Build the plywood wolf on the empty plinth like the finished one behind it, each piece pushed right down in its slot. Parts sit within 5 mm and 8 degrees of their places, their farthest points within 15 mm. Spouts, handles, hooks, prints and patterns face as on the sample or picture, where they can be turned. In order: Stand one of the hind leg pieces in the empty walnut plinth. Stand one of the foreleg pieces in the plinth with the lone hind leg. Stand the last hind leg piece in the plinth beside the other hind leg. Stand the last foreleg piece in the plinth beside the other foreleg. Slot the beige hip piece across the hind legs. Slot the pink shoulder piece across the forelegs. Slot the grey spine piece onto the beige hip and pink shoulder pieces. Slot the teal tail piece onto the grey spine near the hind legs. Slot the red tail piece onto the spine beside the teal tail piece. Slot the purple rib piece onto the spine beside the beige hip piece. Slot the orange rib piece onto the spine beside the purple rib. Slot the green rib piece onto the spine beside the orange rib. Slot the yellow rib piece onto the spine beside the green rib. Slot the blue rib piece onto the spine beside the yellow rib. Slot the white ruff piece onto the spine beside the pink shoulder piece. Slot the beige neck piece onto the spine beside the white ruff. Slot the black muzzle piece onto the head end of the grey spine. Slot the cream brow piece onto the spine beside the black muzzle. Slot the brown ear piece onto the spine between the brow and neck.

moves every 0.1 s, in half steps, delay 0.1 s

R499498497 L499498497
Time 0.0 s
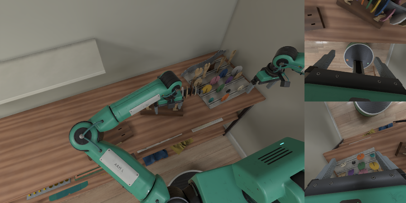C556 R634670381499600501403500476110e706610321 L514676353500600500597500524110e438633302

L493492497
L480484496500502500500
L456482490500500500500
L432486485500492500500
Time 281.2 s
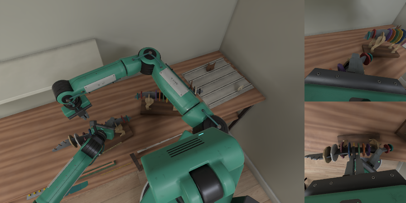C556 R410671339499600502578500563005e493624387 L438696352520541589598500478000e387668220

R425514425499508502500
R426516423499508502500
R426518423500508500500
R428518424500508500500
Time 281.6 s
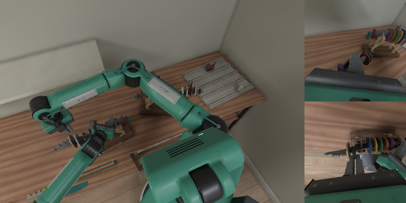C556 R393675322499600501581500558005e476626370 L438696352520541589598500478000e387668220

R431518427499508502500
R438518437499508502500
R455516453
R471516470499502502500
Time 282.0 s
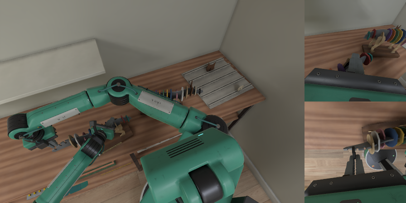C556 R379679306500600501585500553005e464630349 L438696351520541589598500478000e387668220

R488520488
R500524500
R503516503
hold
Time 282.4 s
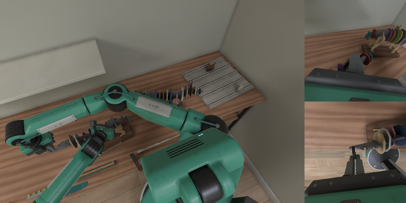C556 R376684304499600500585500552005e461633343 L438696351520541589598500478000e387668220

R504500500
hold
R504498502
hold
hold
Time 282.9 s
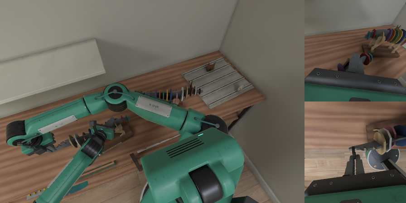C556 R376684304499600500585500553005e461633343 L438696351520541589598500478000e387668220

R506498502
hold
hold
R504498502
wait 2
R504504500
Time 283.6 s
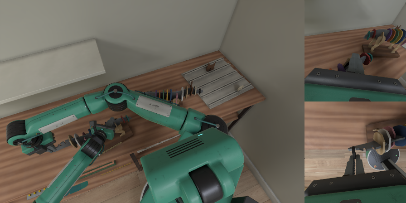C556 R376684304499600500585500553005e461633344 L438696351520541589598500478000e387668220

R504510500498498499500
R504514502
R504516502
R504524502
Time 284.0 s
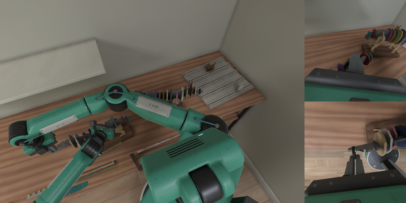C556 R376687304500600500585500553005e461635344 L438696351520541589598500478000e387668220

R504532502
R504538502
R504536502
R504526502
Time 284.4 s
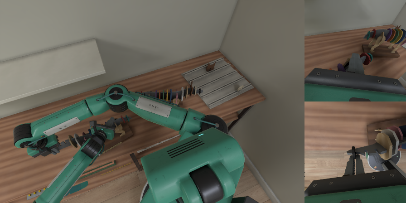C556 R376693304499600500585501553005e461637345 L438696351520541589598500478000e387668220

hold
hold
R504506502500500500500
R504500502500500500510
R504500502500500500507
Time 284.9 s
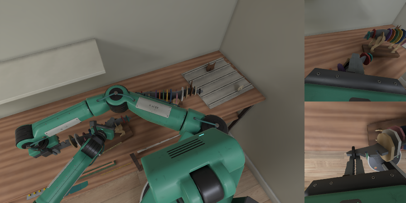C556 R376694304499600500585501553005e461638345 L438696351520541589598500478000e387668220

hold
hold
R504494500
R504478500
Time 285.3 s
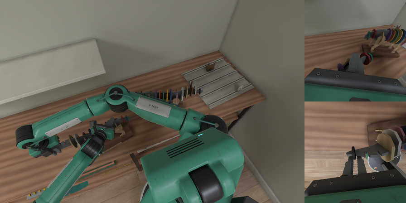C556 R376694304499600500585501553012e461638345 L438696351520541589598500478000e387668220

R504458502
R503444503
R509436504500502500500
R528434512498504499500
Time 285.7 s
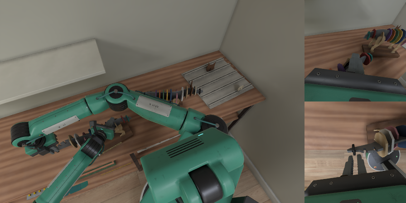C556 R377685304499600500585501553012e462632345 L438696351520541589598500478000e387668220

R550432526498508499510
R569434536496510498500
R580436541496512498500
R584440542497512497500
